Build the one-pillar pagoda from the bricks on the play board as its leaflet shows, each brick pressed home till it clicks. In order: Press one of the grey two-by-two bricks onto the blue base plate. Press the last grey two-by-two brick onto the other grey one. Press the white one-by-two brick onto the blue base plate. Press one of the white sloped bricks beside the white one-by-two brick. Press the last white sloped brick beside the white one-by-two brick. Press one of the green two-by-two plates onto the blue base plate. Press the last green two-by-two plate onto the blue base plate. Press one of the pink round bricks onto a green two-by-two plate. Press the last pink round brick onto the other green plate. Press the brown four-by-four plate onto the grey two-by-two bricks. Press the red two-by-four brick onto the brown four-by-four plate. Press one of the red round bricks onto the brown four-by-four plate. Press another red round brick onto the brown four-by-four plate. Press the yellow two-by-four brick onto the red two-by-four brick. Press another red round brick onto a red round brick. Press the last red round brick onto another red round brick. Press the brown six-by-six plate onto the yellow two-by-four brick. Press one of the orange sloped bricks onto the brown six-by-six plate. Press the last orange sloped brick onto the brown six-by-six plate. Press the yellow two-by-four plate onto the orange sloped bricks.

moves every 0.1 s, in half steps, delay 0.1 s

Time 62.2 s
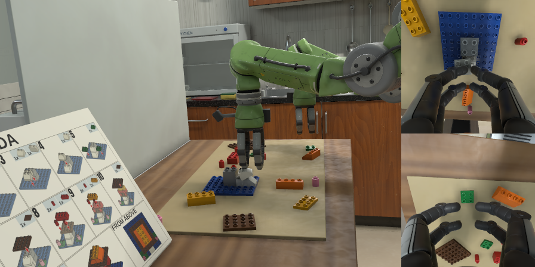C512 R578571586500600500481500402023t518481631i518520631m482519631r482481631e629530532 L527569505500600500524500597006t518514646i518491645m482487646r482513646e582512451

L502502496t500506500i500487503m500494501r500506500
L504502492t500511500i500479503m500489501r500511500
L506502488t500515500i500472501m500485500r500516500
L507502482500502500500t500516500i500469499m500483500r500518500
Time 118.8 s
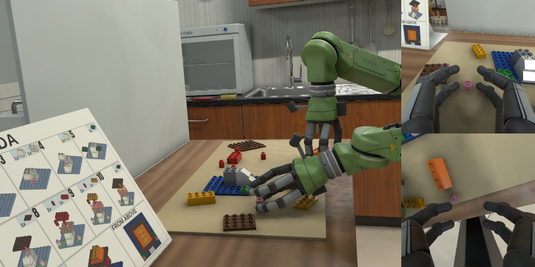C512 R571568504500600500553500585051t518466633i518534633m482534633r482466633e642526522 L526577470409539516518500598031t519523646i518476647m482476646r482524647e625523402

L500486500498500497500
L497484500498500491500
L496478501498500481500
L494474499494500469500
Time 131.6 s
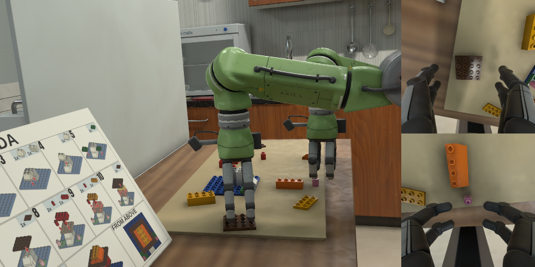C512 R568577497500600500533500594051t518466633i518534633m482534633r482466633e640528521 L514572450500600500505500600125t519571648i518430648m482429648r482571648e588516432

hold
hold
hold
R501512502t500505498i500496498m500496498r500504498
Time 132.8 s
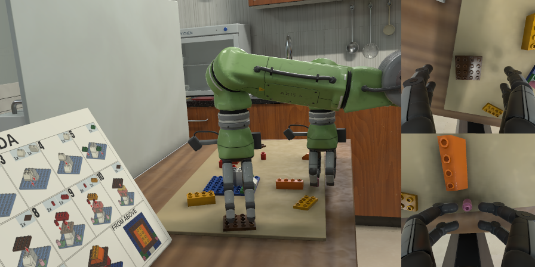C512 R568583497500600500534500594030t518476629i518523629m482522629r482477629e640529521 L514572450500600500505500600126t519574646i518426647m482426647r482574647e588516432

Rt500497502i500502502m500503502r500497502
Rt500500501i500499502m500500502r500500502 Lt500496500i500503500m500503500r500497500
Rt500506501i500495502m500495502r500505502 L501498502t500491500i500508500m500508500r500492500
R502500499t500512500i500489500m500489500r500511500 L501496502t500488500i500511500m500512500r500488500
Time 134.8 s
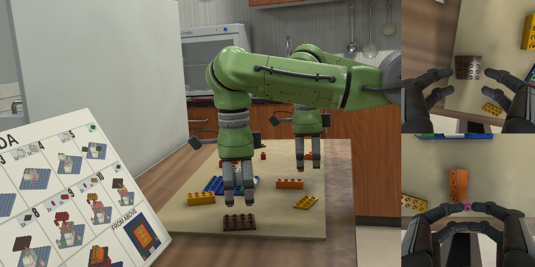C512 R556574504500600499517500599010t518486630i518513630m482506627r482493627e630527519 L514571451500600500505500600051t518535638i518468634m482468634r482531633e588516432

R413498557501458502500m500499500 Lt500499496i500497500m500497500r500503500
R414498556501458502500 Lr500502500
R426498548501460502500r500501499 Lt500500499
R439500539501466502500
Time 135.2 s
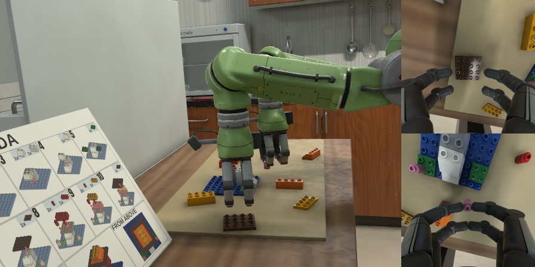C512 R536574517501600500482501598010t518486630i518513630m482507628r482493628e613523520 L513571451500600500505500600052t518534634i518465634m482465634r482534634e588516432

R460504526501476502500
R477508516500486503500
R491510507500494503500
R500510503
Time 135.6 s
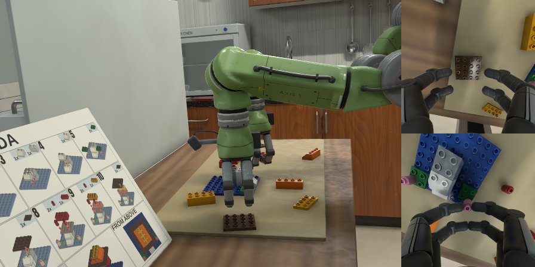C512 R531576520501600500473501596010t518486630i518513630m482507628r482493628e607521521 L514571451500600500505500600053t518534634i518465634m482465634r482534634e588516432

R502506499501500502500
hold
hold
hold
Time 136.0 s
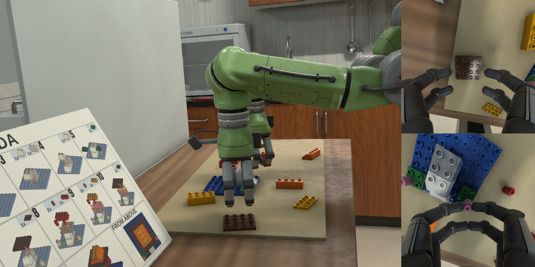C512 R531577520500600500473500596010t518486630i518513630m482507628r482493628e607521521 L514571451500600500505500600053t518534634i518465634m482465634r482534634e588516432

R502504503
R502508503
R504508502
R503508500
hold
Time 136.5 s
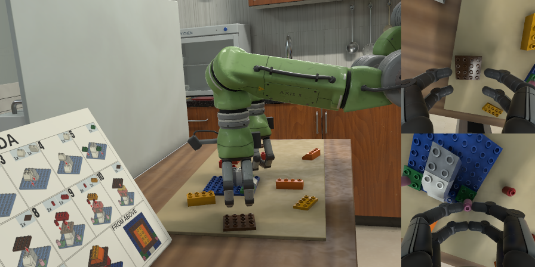C512 R531578521500600500473500596010t518486630i518513630m482507628r482493628e608522521 L514571451500600500505500600053t518534634i518465634m482465634r482534634e588516432

hold
hold
R503504500500500503500i500491496m500498499r500502499
R504510499501500504500
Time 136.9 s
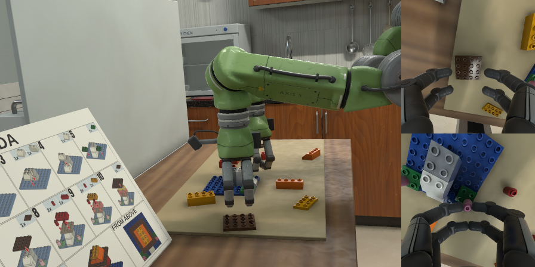C512 R531579521500600500473500596010t518486630i518513630m482507628r482493628e608522521 L514571451500600500505500600053t518534634i518465634m482465634r482534634e588516432

R506510501
R506508501t500506497i500491495m500498498r500503498
Ri500490495m500497498
R503504500
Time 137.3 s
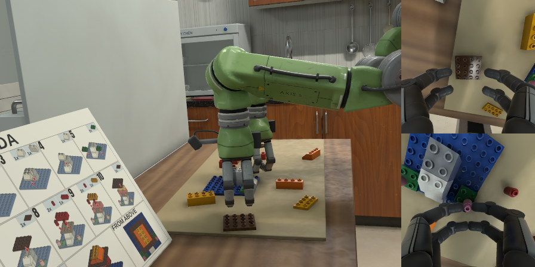C512 R531580521498600501473499596010t518487630i518513630m482506627r482493627e609523521 L514571451500600500505500600053t518534634i518465634m482465634r482534634e588516432

Rt500506497i500489495m500496498r500504498
Rt500507497
hold
hold
R504502499t500503499i500494498m500498499r500502499 L502518499
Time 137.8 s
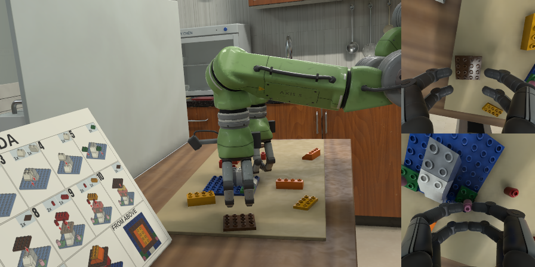C512 R531580521498600500473499596010t518487630i518513630m482506627r482493627e609523521 L514572451500600500505500600053t518534634i518465634m482465634r482534634e588516432

R504500499t500499500i500499500m500499500r500501500 L500536500500502500500
Ri500501500m500501500r500499500 L501538502
Rt500498500i500501500m500502500r500498500 L503530500
R503496500t500498500i500502500m500503500r500497500 L503522500
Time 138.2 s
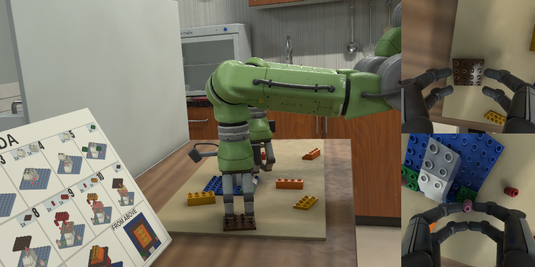C512 R531580521498600500473499596013t518485630i518515630m482507627r482492628e609523521 L513579451501600500506500600053t518534634i518465634m482465634r482534634e588518432

R503492500t500497500i500502500m500503500r500497500 L502516499
R503492500t500492500i500508500m500512501r500489501 L503512500
Rt500489500i500512500m500516502r500484502 L503508500
Rt500492500i500509500m500514502r500486502
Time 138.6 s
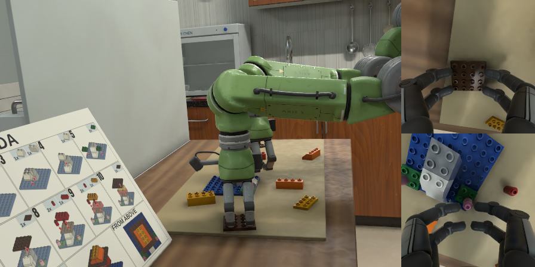C512 R531579521498600500473499596033t518475630i518524630m482520629r482479629e609522521 L513582451500600500506500600053t518534634i518465634m482465634r482534634e588519432

Rm500509502 L502500499
Rr500496501
Rt500500501
Rt500502500i500499500m500499500r500500501 Lt500500499i500501499m500501499r500499499
R502492499t500497500i500504500m500504500r500495500 L503500500t500495497i500506497m500505497r500495497
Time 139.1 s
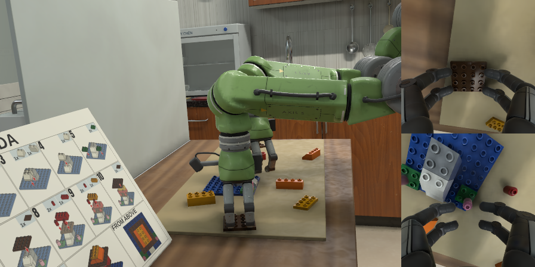C512 R531579521498600500473499596037t518473630i518526630m482526630r482474630e609522521 L513582451500600500506500600053t518534634i518465634m482465634r482534633e589519432

R502482499t500494502i500507502m500507502r500493502 Lt500495497m500505497
R501476504500504500500t500494502 L503502500m500505498r500496498
R500474510500512500500r500497501 Lt500502502i500501500m500501500r500499500
R496476521500528500500i500501500 L503502500t500499501i500504499m500505499r500495499
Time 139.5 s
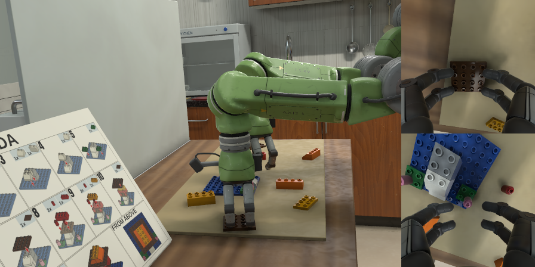C512 R531575521498600501476499597048t518468632i518532632m482532632r482468632e609522521 L514583451500600500506500600047t518531632i518469631m482468632r482532631e589519432

R493482533499546498500 L503504500t500497500i500506498m500507498r500493498
R490490546499562498500
R487498555500574500500
R487502561500580500500 L503506500
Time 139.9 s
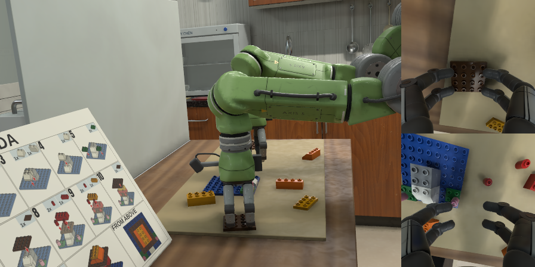C512 R529572529499600500514500599049t518467632i518533632m482533632r482467632e605520524 L514583451500600500506500600047t518532633i518469631m482468631r482532631e588519432

R487502561498584501500
R488504563498584501500
R485504562500582500500
R485504562500582500500 L503504500
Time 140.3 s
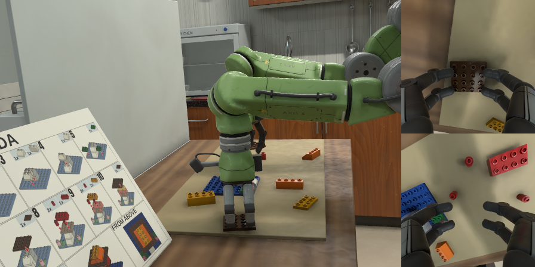C512 R526573543499600500570501571049t518467632i518533632m482533632r482467632e601519529 L514583451500600500506500600047t518532633i518469631m482468631r482532631e588519432

R485504562500584500500 L503500500
R487504561500582500500 L503496500
R487502561502580499500 L503490500
R490502556500574500500 L502482499
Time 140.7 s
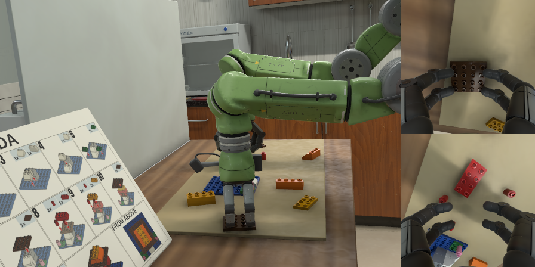C512 R522575557500600500599500516049t518467632i518533632m482533632r482467632e595516535 L514582451500600500506500600047t518532633i518469631m482468631r482532631e589519432

R491504547501562502500 L502480499
R496506534501546502500 L501476507
R498508520500530500500 L501468517500502500500
R499506511500516500500 L501468534500506500500
